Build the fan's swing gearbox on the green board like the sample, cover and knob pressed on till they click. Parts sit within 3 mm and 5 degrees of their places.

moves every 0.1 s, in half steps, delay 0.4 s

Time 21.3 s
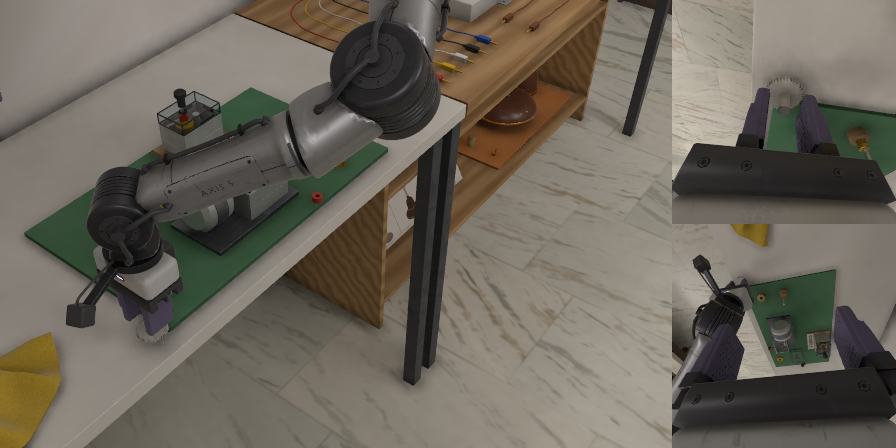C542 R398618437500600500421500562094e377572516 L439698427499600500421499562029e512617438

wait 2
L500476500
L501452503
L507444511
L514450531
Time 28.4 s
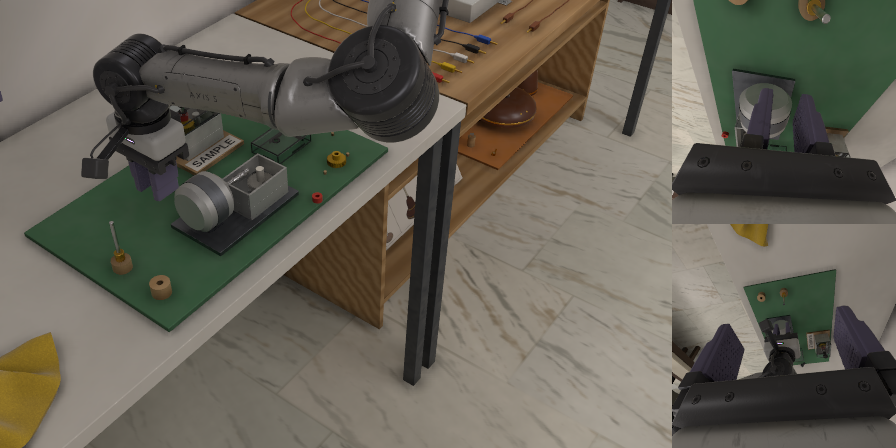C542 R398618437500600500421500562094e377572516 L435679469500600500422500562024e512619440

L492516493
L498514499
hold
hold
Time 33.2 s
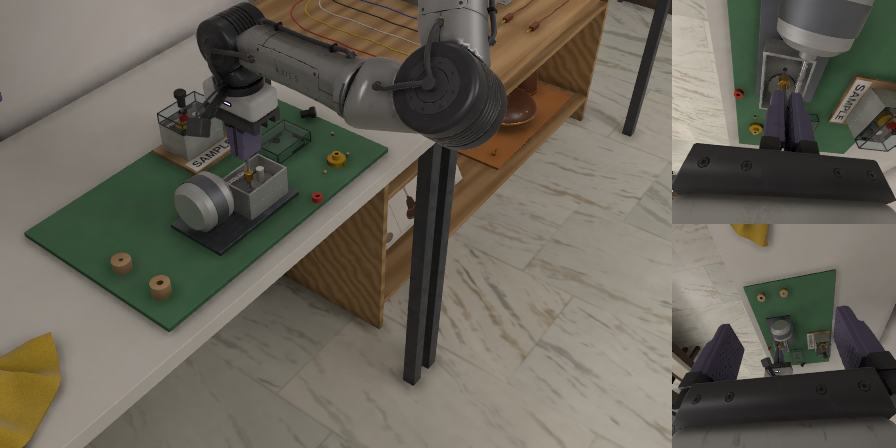C542 R398618438500600500421500562094e377572516 L466679491500600500422500562005e530624441

L500504500
L500508500
L500512500
L500512500
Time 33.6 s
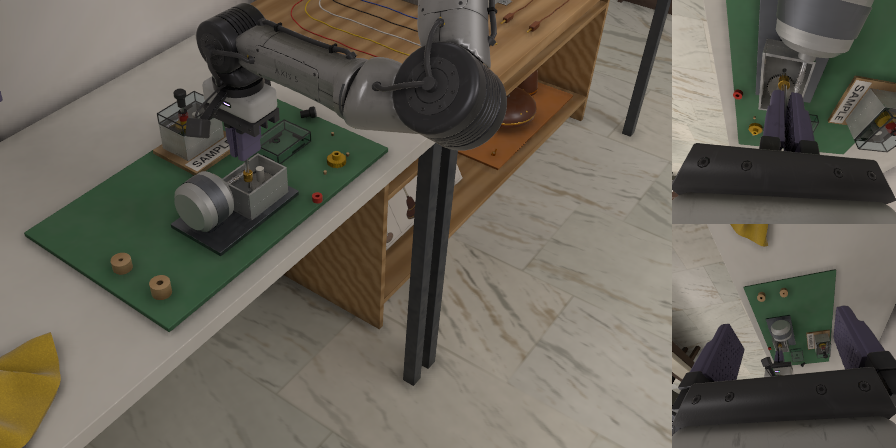C542 R398618437500600500421500562094e377572516 L466679491500600500422500562005e530624441

L500512500
L500512500
L500512500
L500510500
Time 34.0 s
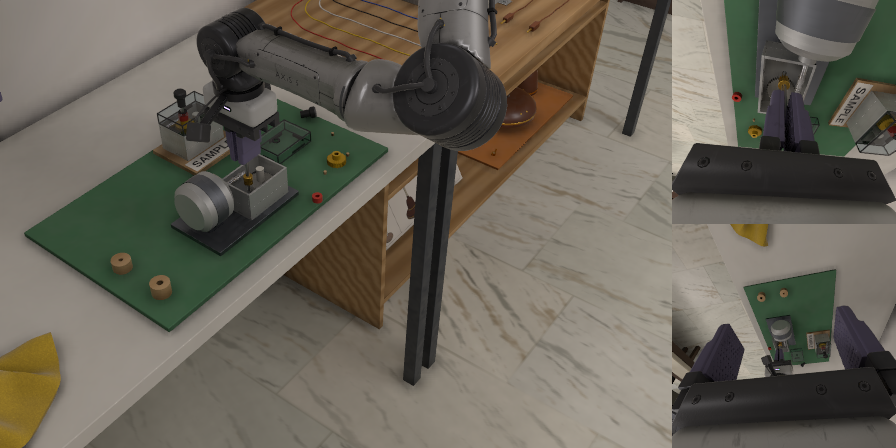C542 R398618437500600500421500562094e377572516 L466682491500600500422500562005e530625442

L500510500
L500508500500500500515
L500504500
hold
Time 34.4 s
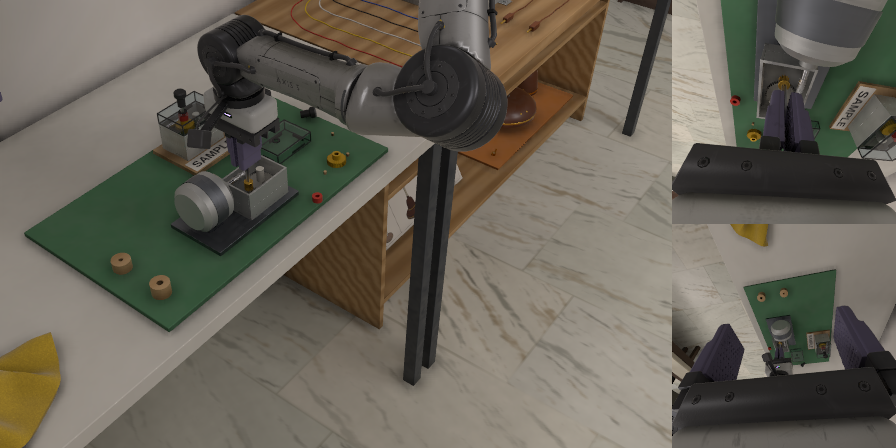C542 R398618437500600500421500562094e377572516 L466684491500600500421500562005e530626442

hold
hold
hold
hold
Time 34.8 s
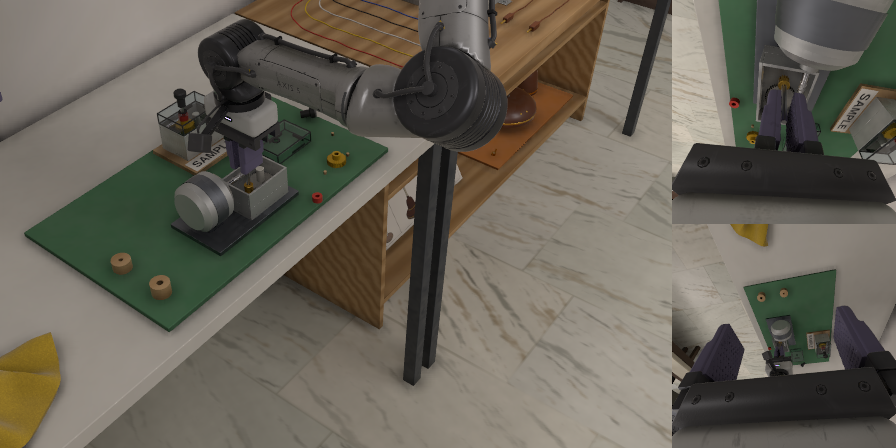C542 R398618437500600500421500562094e377572516 L466685491500600500421500562014e530626443

hold
L500480500
L502460501500500500514
L507456505
L517468513e501490492
L532490529
L548512539
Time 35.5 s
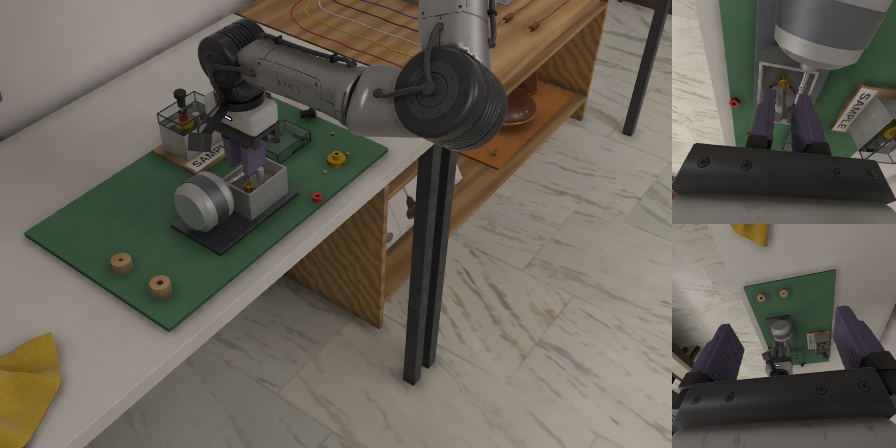C542 R398618438500600500421500562094e377572516 L466684491500600500422500562020e530626443

L562526552
L570532558
L572532560e538526529
L572532558e538524529
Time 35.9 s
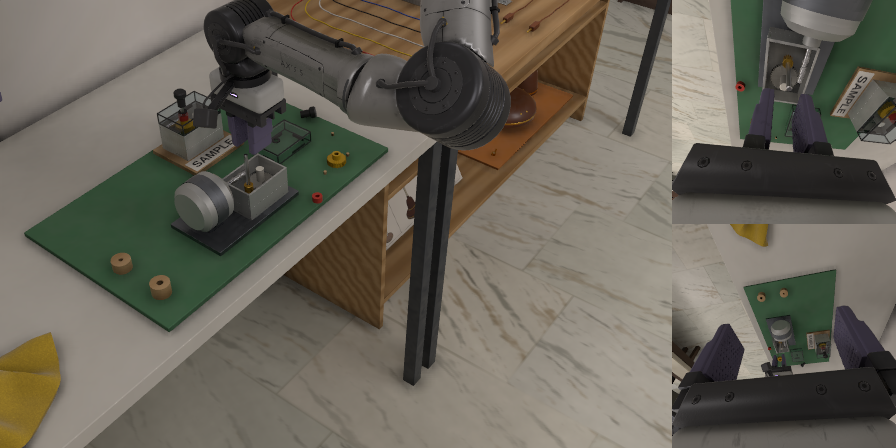C542 R398618437500600500421500562094e377572516 L469677494500600500421500562027e532625441

L569532557e538524531
L565532554
L549530541
L533532527
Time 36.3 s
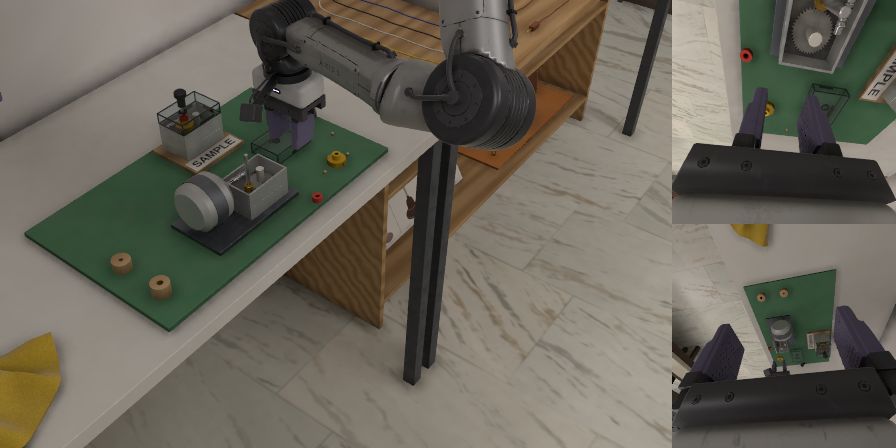C542 R398618438500600500421500562094e377572516 L484683506500600500421500562034e540630447

L515534512
L505534504
L500520500
L498506499
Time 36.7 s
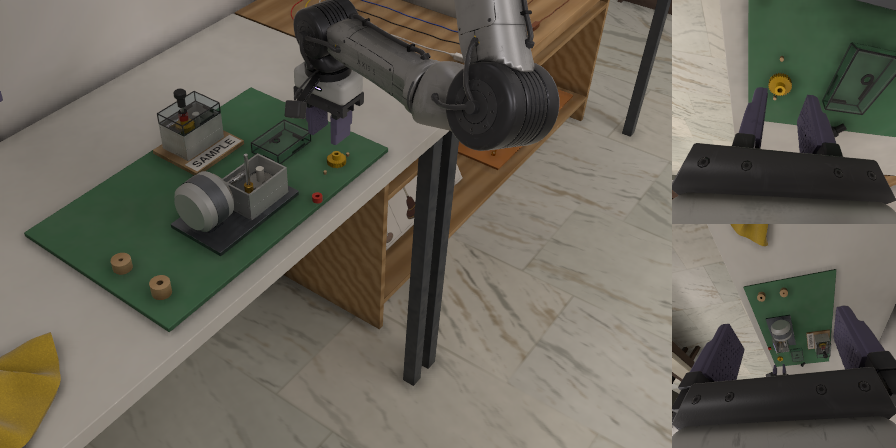C542 R398618438500600500421500562094e377572516 L497690517500600500421500562034e548635453

hold
hold
L500514500
L500526500e493502502
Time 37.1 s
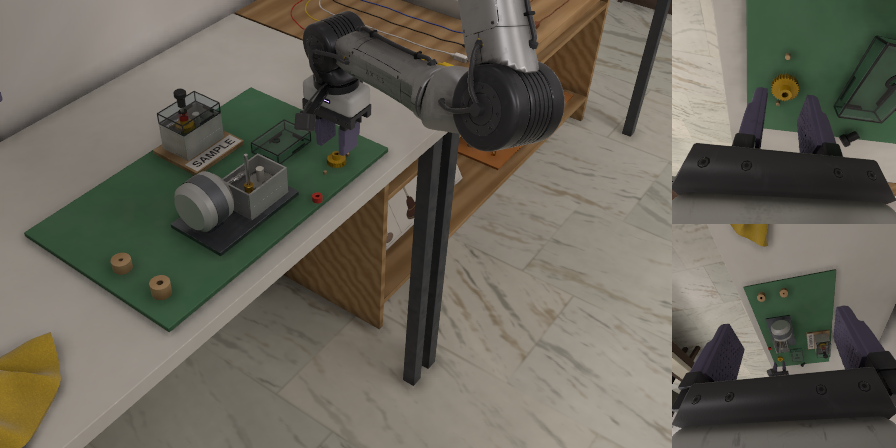C542 R398618437500600500421500562094e377572516 L499696519500600500421500562034e549637456

L498528499
L499524497
L501514498
hold
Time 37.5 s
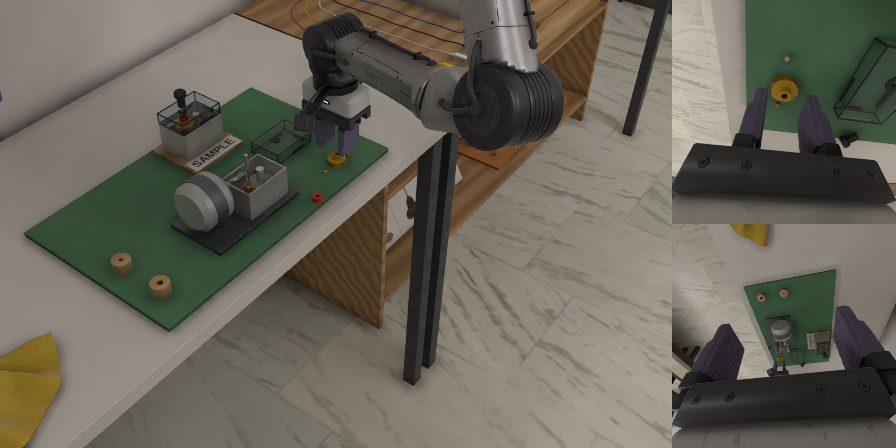C542 R398618437500600500421500562094e377572516 L499698518500600500421500562034e549637456

L500500500
L500500500500500500466
hold
hold
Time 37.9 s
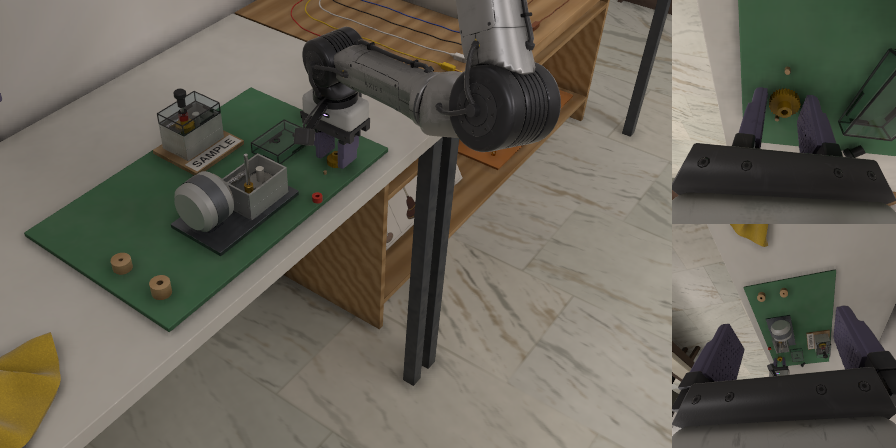C542 R398618437500600500421500562094e377572516 L499703518500600500422500562034e549637456

hold
hold
hold
hold
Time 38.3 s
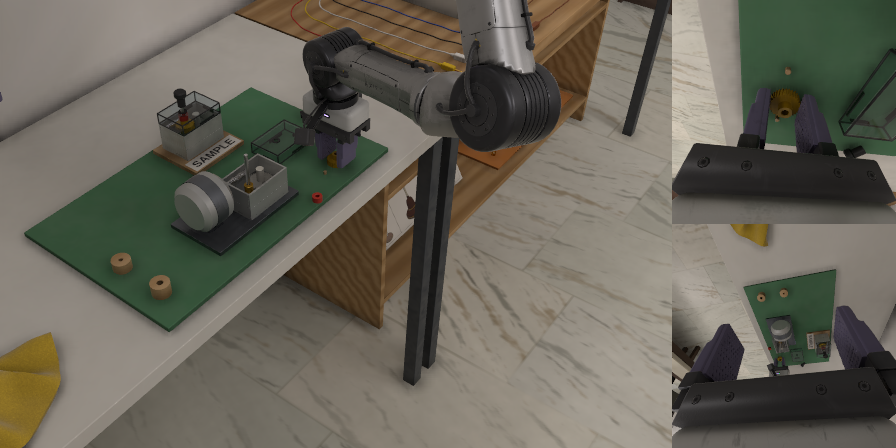C542 R398618437500600500421500562094e377572516 L499703518500600500422500562024e549637456

hold
L500480500
L496460499
L483452487
L469456474
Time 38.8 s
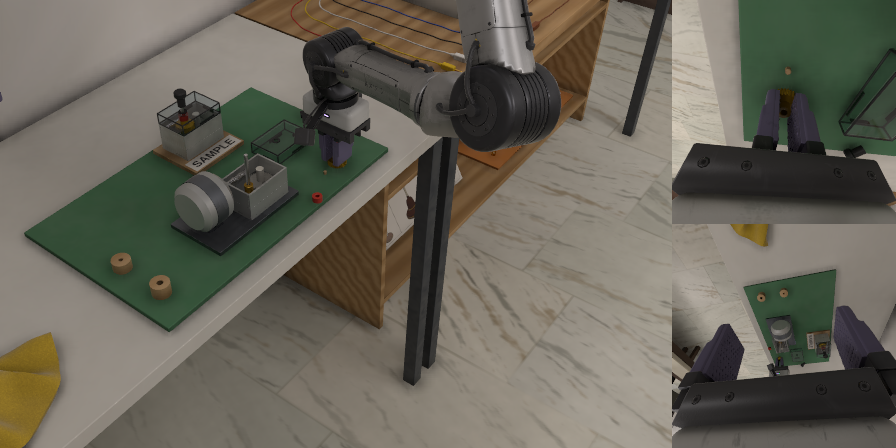C542 R398618437500600500421500562094e377572516 L499703518500600500422500562013e549637456

L451454459e467480469
L439450450e456474463
L433448445
L431448445
